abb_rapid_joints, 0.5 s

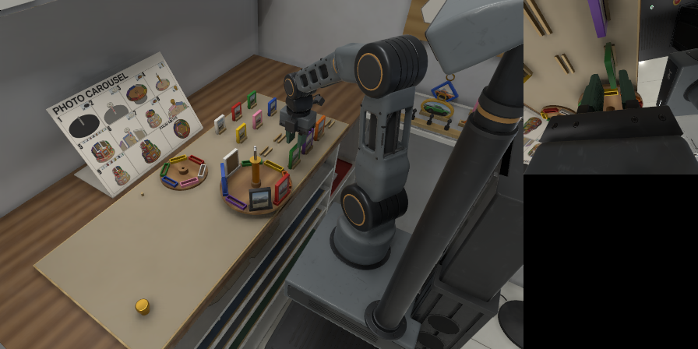R joints 32 4 124 0 52 60, 353 -181 112, 0 0 -100, -100 4 0, 27. Torso joints 443. Base. Camera -9 590 770, 39 -61 -69, -85 -53 -1
MoveAbsJ [31.8,3.5,124.2,0.2,52.2,60.1], vmax, fine, tool0;
g_MoveTo 27.1;
Set_torso [443.3];
Set_base [0.0,0.0,0.0];

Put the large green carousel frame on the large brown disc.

MoveAbsJ [31.5,5.3,125.9,0.1,48.8,60.5], vmax, fine, tool0;
